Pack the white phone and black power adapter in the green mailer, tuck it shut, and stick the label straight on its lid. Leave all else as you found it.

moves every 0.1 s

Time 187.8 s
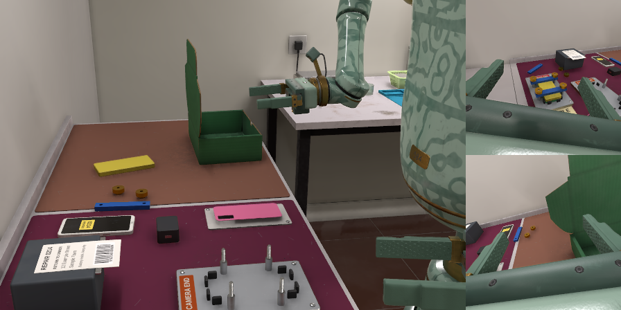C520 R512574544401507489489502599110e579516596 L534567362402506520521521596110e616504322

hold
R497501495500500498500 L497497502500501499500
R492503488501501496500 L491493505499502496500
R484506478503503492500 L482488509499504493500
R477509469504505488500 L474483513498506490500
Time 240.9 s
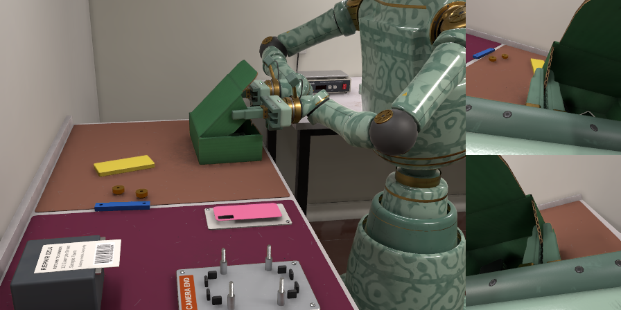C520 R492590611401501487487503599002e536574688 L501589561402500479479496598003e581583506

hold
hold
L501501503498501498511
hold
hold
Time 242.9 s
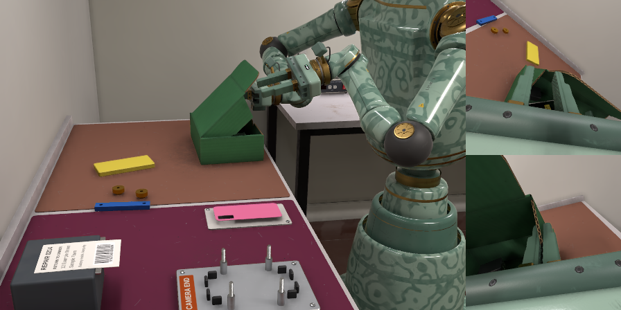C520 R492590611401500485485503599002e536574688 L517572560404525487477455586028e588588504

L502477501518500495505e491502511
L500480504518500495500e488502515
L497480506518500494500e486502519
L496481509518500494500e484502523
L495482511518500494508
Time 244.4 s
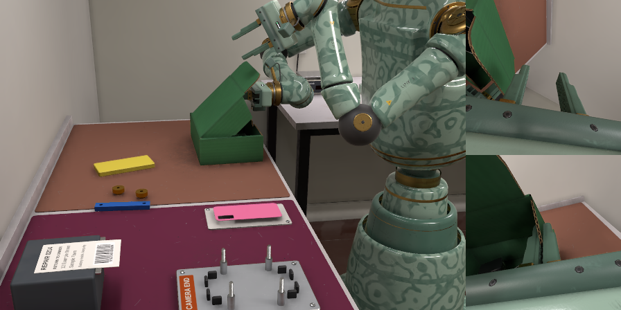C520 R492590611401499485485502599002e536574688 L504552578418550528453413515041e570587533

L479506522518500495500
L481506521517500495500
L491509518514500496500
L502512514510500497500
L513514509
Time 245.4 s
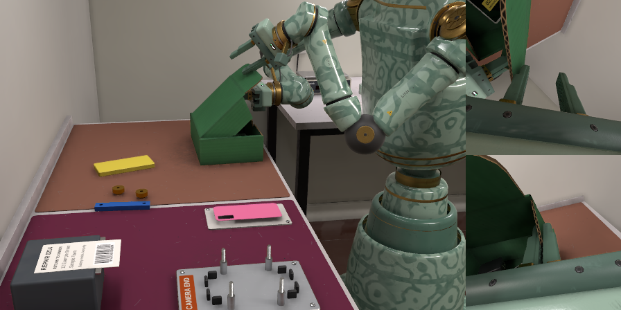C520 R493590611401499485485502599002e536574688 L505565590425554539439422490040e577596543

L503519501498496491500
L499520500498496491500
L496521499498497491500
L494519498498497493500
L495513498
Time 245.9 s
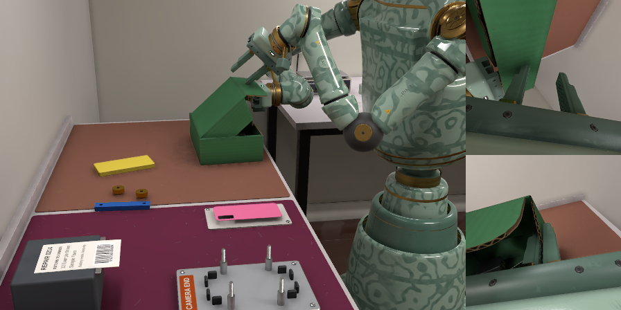C520 R492591611401501485485503599002e536574688 L506573590432565534428432488041e576596546

hold
hold
L498503499499500500500
hold
hold
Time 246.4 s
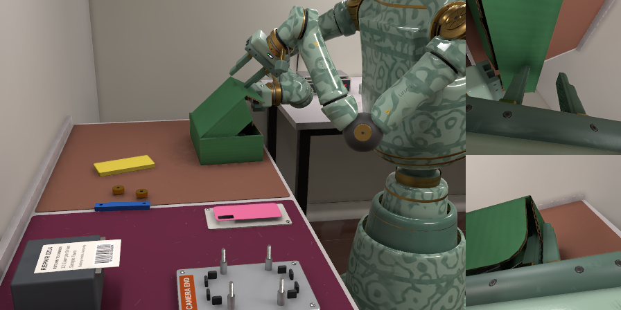C520 R492591611401501485485502599002e536574688 L505574590433566533427433488041e576596546

hold
R501498500500500501511
hold
hold
hold
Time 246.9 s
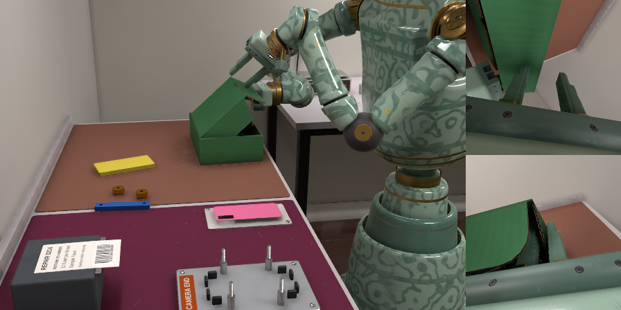C520 R493590611401500485485502599013e536574688 L505574590433566533427432488041e576596546

R499500500500500500505
R501500500
R504501501 L498501499
R514502502
R525503505499501499500
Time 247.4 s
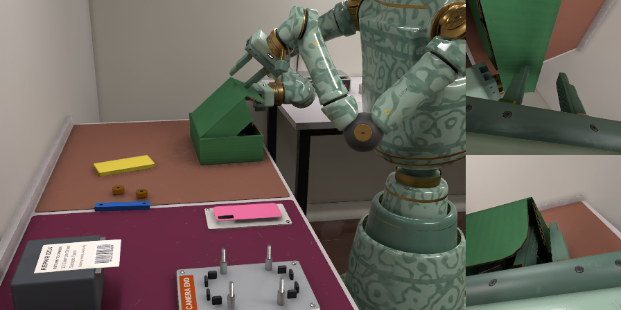C520 R495590611401500485485502599018e537575689 L505575590433567533427433488041e576596546

R526503516496502496500
R520502529493503492506
R509500537490503489500e513494535
R499498539488504487505e511486537
R490498532487505486500e508483531
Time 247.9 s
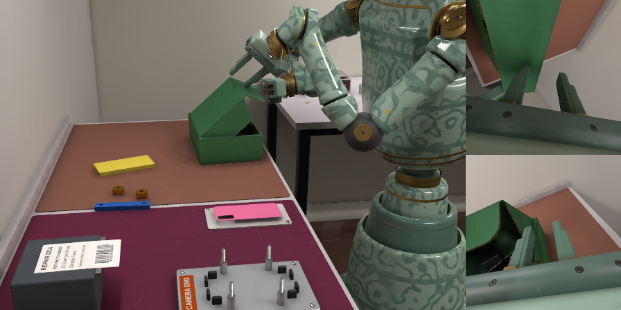C520 R503591625402513488491518598028e543576702 L505574590433566533427432488041e576596546

R485499523488505485505
R480499512488505486500
R476499504488505486505
R473499498488505486500
R473499496488504486505
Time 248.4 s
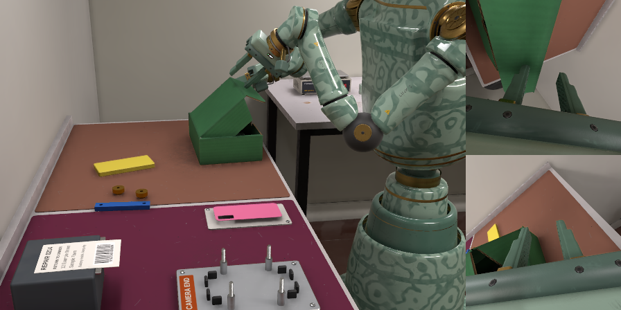C520 R493590631407535491507540591038e543569708 L505574590433566533427432488041e576596546

R473499495488504486500
R472499495487504486505
R473499494487504486500e492486496
R473499495488504486506
R473498495488504486500
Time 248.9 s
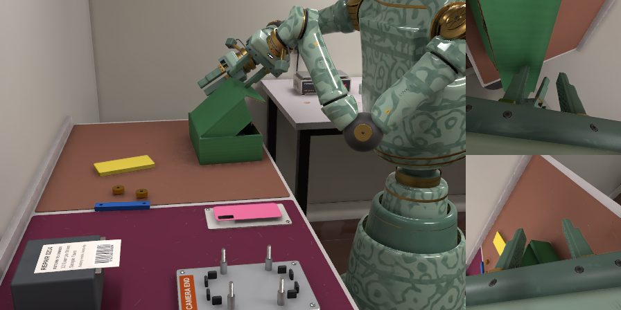C520 R478590629418555487525556579054e539563706 L505574590433566533427432488041e576596546

R474499494488504486505
R475499491488504486500
R477501489488504486507
R480502485487504486500
R482503482487504487507
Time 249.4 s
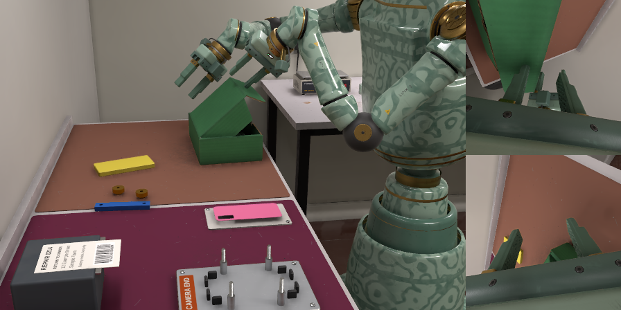C520 R466590624433571479546563563066e535560699 L505574590433566533427433488041e576596546

R485504477488504487500
R487505474488504486508
R489506472488505486500
R489507471488505486507
R490507470487504486500
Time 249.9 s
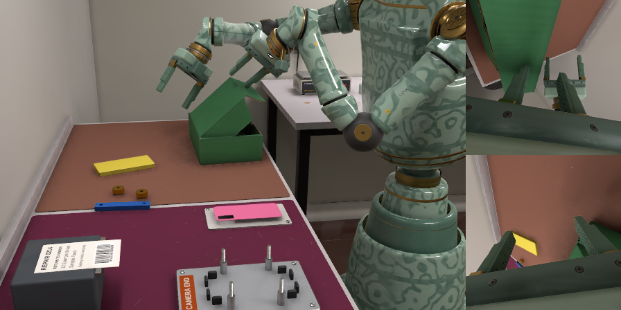C520 R459593610450580466566561544088e529560685 L505574590433566533427433488041e576596546

R490507470487504487508
R490506470488504487500
R490506469488504487509
R490505472489504487500
R491506474489504488500
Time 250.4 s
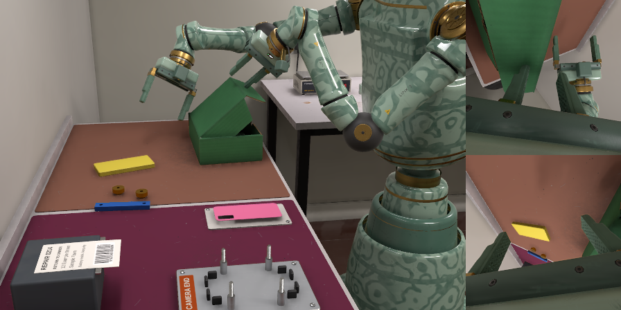C520 R453597595467581451583550526105e527560667 L505574590433566533427433488041e576596546

R496505478492503491500
R502505482494502494500
R508505488
R512506492499501499500
R513505493 L498505498498499500500
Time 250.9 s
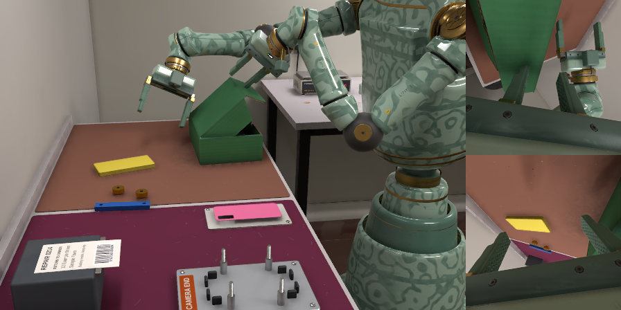C520 R455600586473579445588543519105e527561660 L505574590433566533427433488041e576596546

R512504494 L498509497497497498500
R508503496 L498512497496496497500
R504502498 L498514497496496496500
L497515497496496496500
L496515496496496497500
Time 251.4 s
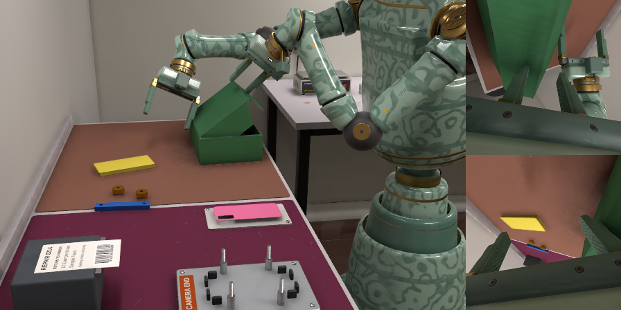C520 R458600585472579445588544519103e528563662 L505579590436572526424437487042e576596548

L496516496495496497500
L496517496495496496500
L497518496496496497500
L499518498497497498500
L502518499
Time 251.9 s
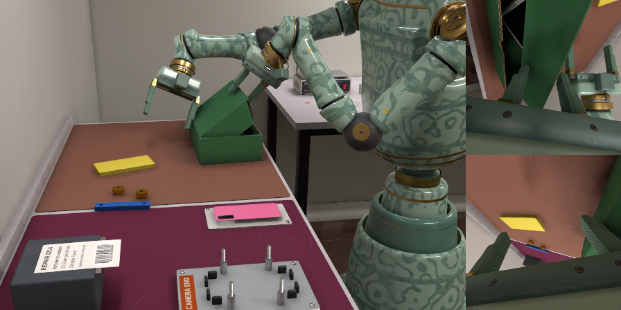C520 R458601585473579445588543519104e528563662 L505587589439577517421441486043e578597549

L503516500
L502511499499500500500
L501506499
hold
hold
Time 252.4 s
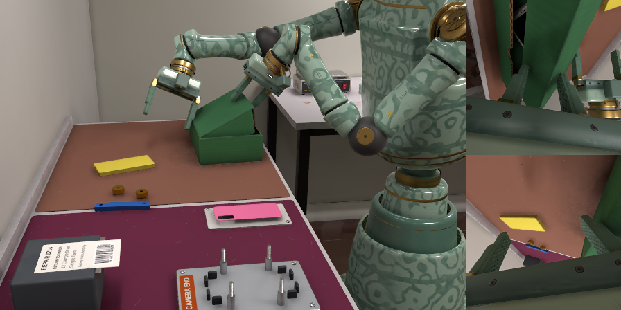C520 R458601585473579445588543519104e528563662 L506591590439578516421441486043e580599548

L499508498
L500514498500499499503
L504515499
L509511500500500500504
L513509501
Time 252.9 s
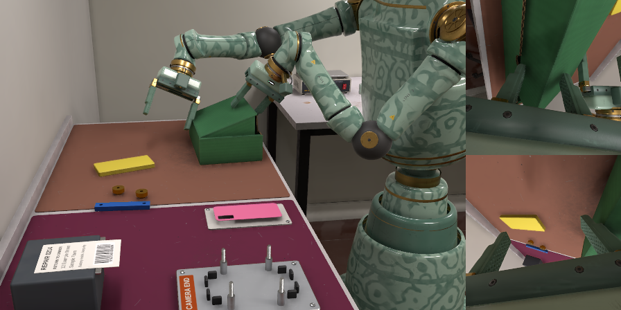C520 R458601585473579445588543519104e528563662 L508596590440578516420441486052e583601546

L514508502
L510512502
L505516501
L502516500
L501515500
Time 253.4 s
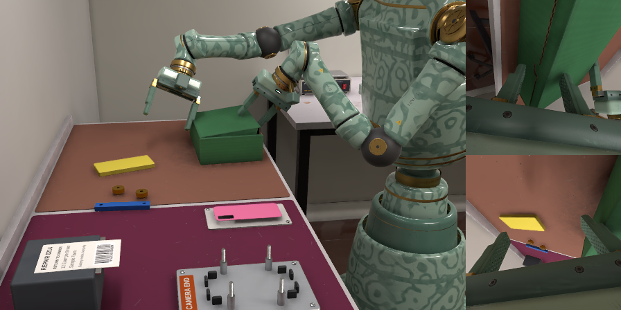C520 R458601585473579445588543519104e528563662 L512602590439578516421441486052e587604544

L501510499
hold
hold
L500502499
L500504499
L500506499
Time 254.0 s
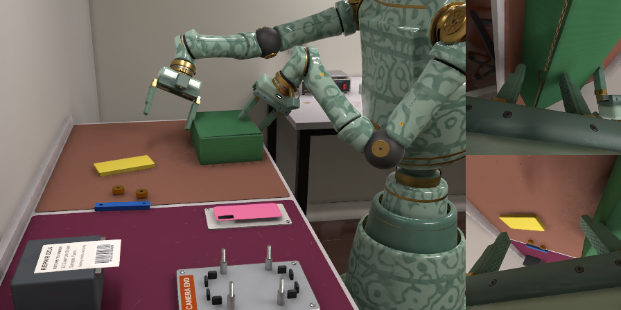C520 R458601585473579445588543519104e528563662 L512605590439578516421441486052e589605542

L500507500
L500507500
L500507500
L500509499
R500500500 L500500500500500500500
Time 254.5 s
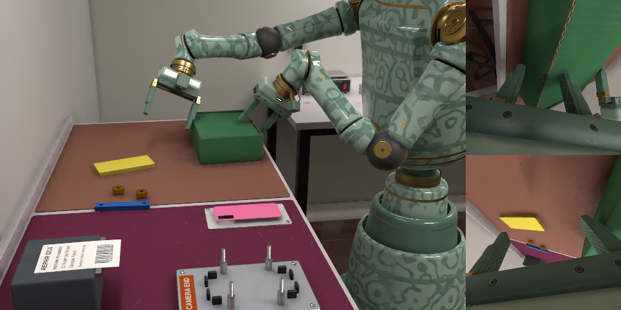C520 R458601585473579445588543519104e528563662 L512606590438577516422440486053e589606541

L500499500500500498500
L500500500500500498500
hold
hold
hold
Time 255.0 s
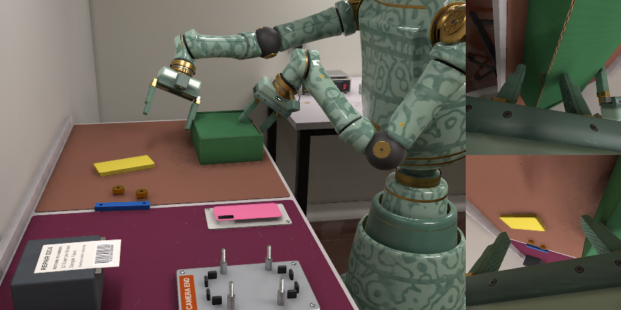C520 R458601585473579445588543519105e528563662 L512606590439577516421440486052e589605542

R496500499 L501493500500500499500
R493500499 L503485500
R494499499 L505475499
L506468497
L505466490
